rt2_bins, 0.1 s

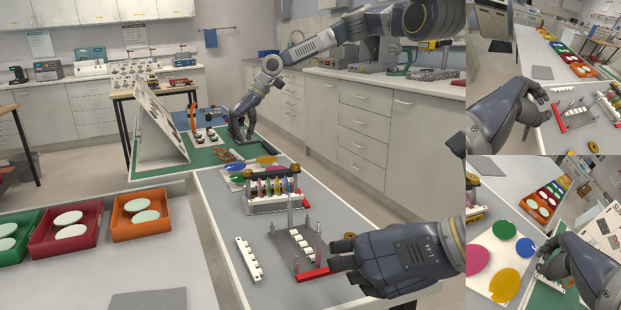R 456 -518 965, 0 0 -100, 100 9 0, 12, tips 15 34 124, 24 60 126, 7 62 125, -10 40 64, -21 39 58. L 473 89 963, 1 -76 -65, -100 -1 0, 18, tips 15 -30 125, 24 -63 125, 6 -63 125, -10 -40 66, -22 -39 60. Base. Camera 712 428 1274, -21 -91 -35, -96 25 -8

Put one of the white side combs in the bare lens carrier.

0 128 115 120 128 128 128 160 128 128 128 128 128 128 128 129 128 128 128 129 128 128 128 128 128 128 128 128 128 207 128 128 128 128 128 128 128 128 128 128 128 128 128 128 128 128 128 128
